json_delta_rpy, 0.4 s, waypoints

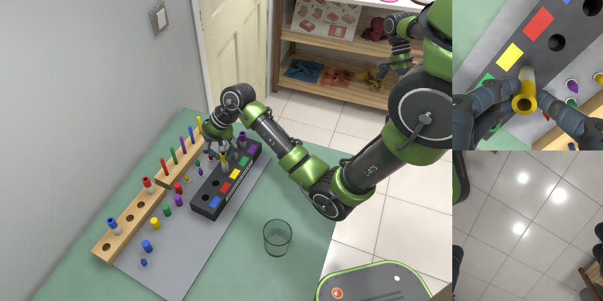R 660 -186 82, 0 0 -100, 100 0 0, 126, tips 0 -75 146, 12 74 147, -12 74 147. L 459 508 135, 0 -4 -100, 11 99 -4, 13, tips 0 15 145, 12 -15 147, -12 -15 146. Base. Camera -204 572 935, 64 -8 -76, -20 -98 -8

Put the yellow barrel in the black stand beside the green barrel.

{"right": {"position": {"x": -0.5, "y": 0.2, "z": 0.3}, "rotation": {"roll": 0.0, "pitch": -0.1, "yaw": 0.0}}, "left": {"position": {"x": 0.6, "y": -0.3, "z": -12.7}, "rotation": {"roll": 1.2, "pitch": 0.4, "yaw": 0.0}, "grip": 0.00, "thumb": {"thumb_x": 0.0, "thumb_y": -9.1, "thumb_z": -3.4}, "index": {"index_x": 0.0, "index_y": 6.9, "index_z": -2.4}, "middle": {"middle_x": 0.0, "middle_y": 9.5, "middle_z": -3.6}}}
